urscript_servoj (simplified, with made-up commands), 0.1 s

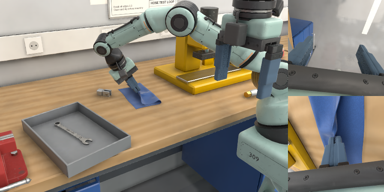R joints 33 38 -26 64 -15 85 49, 213 -594 37, -53 7 -85, 84 -10 -53, 2. L joints -43 18 5 87 -18 87 50, 295 -36 273, 0 0 -100, 0 100 0, 94. Torso joints 334. Camera 712 291 470, -47 -78 -42, -86 52 0
right: servoj([0.5809, 0.6691, -0.4595, 1.1118, -0.2651, 1.4891, 0.8472])
right: rq_move(249)
left: servoj([-0.7554, 0.3174, 0.0842, 1.5217, -0.3205, 1.5186, 0.8758])
left: rq_move(0)
set_torso([0.334])

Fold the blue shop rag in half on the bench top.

right: servoj([0.5827, 0.6612, -0.4550, 1.1184, -0.2577, 1.4749, 0.8466])
right: rq_move(250)
